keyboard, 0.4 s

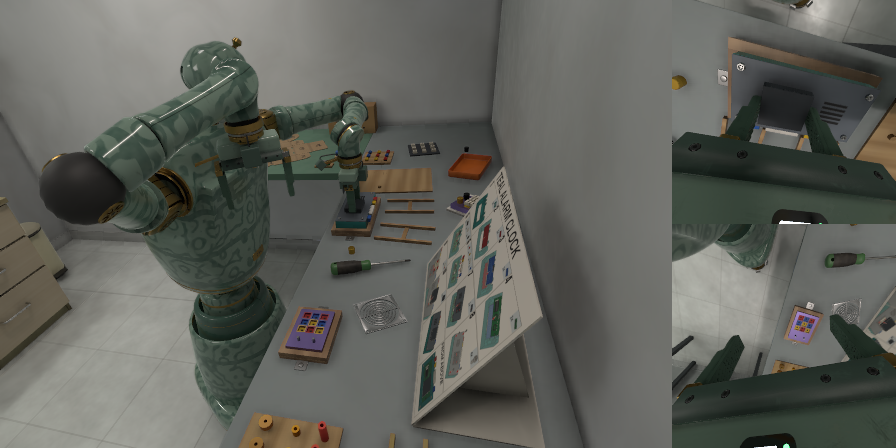R -190 323 676, -1 100 1, 96 1 27, 110. L -11 537 1005, 0 100 0, 24 0 97, 56. Base. Camera 1404, -6 51 86, 99 12 0

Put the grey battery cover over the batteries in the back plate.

L> f2 w1 x8
